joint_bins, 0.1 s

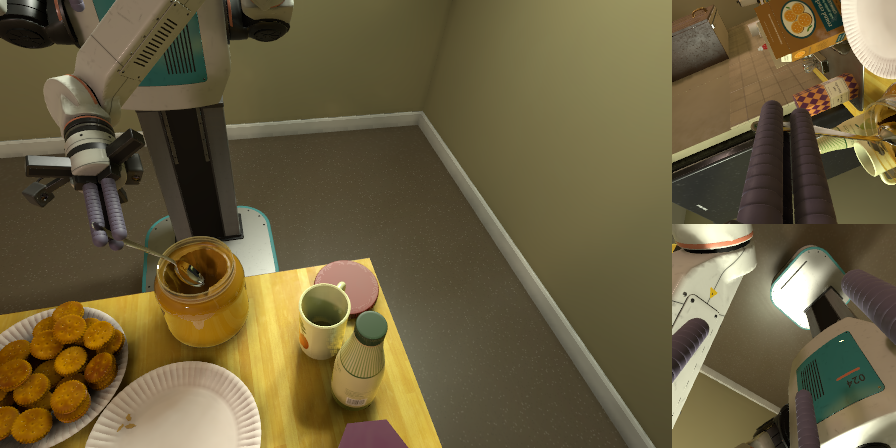R joints 148 38 86 109 97 130 -150, 346 -86 412, 0 0 -100, 0 -100 0, 116. L joints 137 -1 50 109 -100 -94 63, 683 -33 236, 96 19 -20, -22 7 -97, 9. Torso joints 728. Camera 1071 124 649, -64 23 -73, 25 97 8

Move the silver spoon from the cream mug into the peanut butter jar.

128 128 128 128 128 128 128 255 126 126 126 128 127 127 133 0 128
